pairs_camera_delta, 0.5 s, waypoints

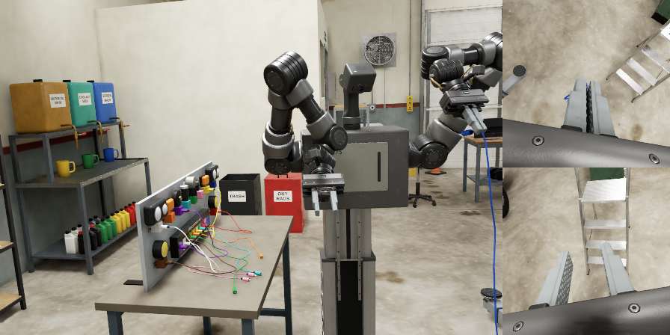R 191 109 1123, -4 62 -78, -100 4 8, 33. L 598 -103 1154, 17 81 -56, -98 8 -18, 3. Base. Camera 1584, -5 -98 -17

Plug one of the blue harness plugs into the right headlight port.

R: position x=+0 y=+0 z=+0 | L: position x=+0 y=+0 z=+0 grip=+1 | base forward=-7 left=+0 turn_left=+0.0
